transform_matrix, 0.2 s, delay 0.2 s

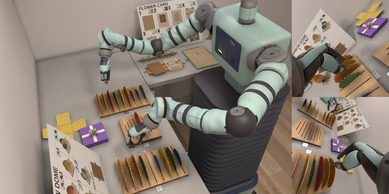R 584 -219 173, 0 0 -100, 53 85 0, 5, tips 12 26 104, 13 52 105, 5 37 62. L 562 163 128, 7 0 -100, -100 1 -7, 13, tips 12 -27 105, 17 -52 105, 3 -52 106. Base. Camera 721 828 972, -22 -72 -66, -94 33 -4
right matrix: -0.845 0.534 -0.002 0.584 0.534 0.845 0.000 -0.219 0.002 -0.001 -1.000 0.173; gripper: 0.005; thumb: 0.012 0.026 0.104; index: 0.013 0.052 0.105; middle: 0.005 0.037 0.062
left matrix: -0.009 -0.998 0.066 0.562 -1.000 0.009 0.001 0.163 -0.001 -0.066 -0.998 0.128; gripper: 0.013; thumb: 0.012 -0.027 0.105; index: 0.017 -0.052 0.105; middle: 0.003 -0.052 0.106
base: 0.000 0.000 0.000

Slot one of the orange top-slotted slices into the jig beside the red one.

right matrix: -0.845 0.534 -0.003 0.584 0.534 0.845 0.000 -0.219 0.002 -0.002 -1.000 0.172; gripper: 0.006; thumb: 0.012 0.026 0.105; index: 0.012 0.052 0.106
left matrix: 0.008 -0.998 0.065 0.581 -1.000 -0.008 0.002 0.214 -0.001 -0.065 -0.998 0.093; thumb: 0.012 -0.026 0.105; middle: 0.003 -0.053 0.106
